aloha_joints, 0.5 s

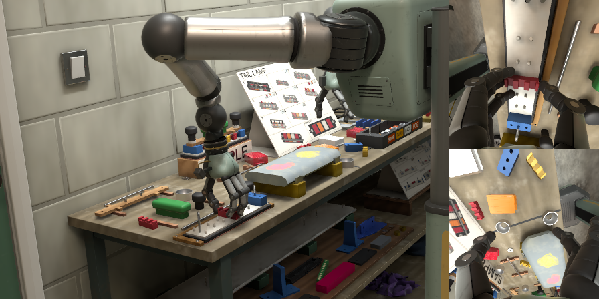R joints 125 73 -131 114 -77 9 -36, 438 -411 147, 1 6 -100, -96 27 1, 100, tips 0 -60 145, 23 102 129, 0 57 147, -23 102 129. L joints 101 44 -126 119 -62 0 -19, 399 223 38, -12 -1 -99, 99 -1 -12, 57, tips 0 34 145, 23 -24 145, 0 -41 147, -23 -23 145. Torso joints 786. Base. Camera -563 1442 585, 60 -76 -25, -79 -60 -6
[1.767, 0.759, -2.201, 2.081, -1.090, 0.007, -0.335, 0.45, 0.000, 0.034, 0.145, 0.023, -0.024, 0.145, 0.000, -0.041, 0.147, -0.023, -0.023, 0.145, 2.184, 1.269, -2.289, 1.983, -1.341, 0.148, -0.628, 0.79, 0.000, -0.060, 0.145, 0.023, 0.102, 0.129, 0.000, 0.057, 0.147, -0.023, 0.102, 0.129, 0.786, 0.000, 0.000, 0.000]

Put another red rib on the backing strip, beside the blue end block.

[1.775, 0.764, -2.197, 2.088, -1.097, 0.014, -0.333, 0.59, 0.000, 0.044, 0.145, 0.023, -0.041, 0.146, 0.000, -0.048, 0.147, -0.023, -0.042, 0.147, 2.091, 1.283, -2.253, 1.847, -1.227, 0.174, -0.380, 0.59, 0.000, -0.048, 0.145, 0.023, 0.102, 0.129, 0.000, 0.043, 0.146, -0.023, 0.102, 0.129, 0.787, 0.000, 0.000, 0.000]
